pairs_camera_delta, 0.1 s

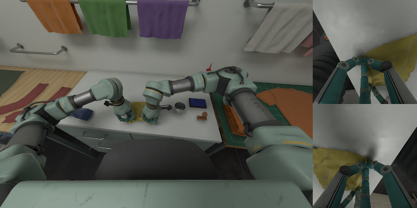R -33 93 603, -10 60 79, -36 72 -59, 1, tips 0 -6 147, 8 6 147, -8 7 147. L -161 83 611, 11 63 77, -24 -74 63, 2, tips 0 7 147, 7 -6 147, -8 -6 147. Base. Head 0 52. Camera 972, 0 -62 -79

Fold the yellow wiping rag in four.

R: position x=+0 y=-4 z=-5 grip=+10 thumb thumb_x=+0 thumb_y=+19 thumb_z=-11 index index_x=-22 index_y=-14 index_z=-16 middle middle_x=+20 middle_y=-13 middle_z=-14 | L: position x=+0 y=-3 z=-6 grip=+8 thumb thumb_x=+0 thumb_y=-17 thumb_z=-10 index index_x=-19 index_y=+13 index_z=-14 middle middle_x=+21 middle_y=+13 middle_z=-15 | base forward=+0 left=+0 turn_left=+0.0
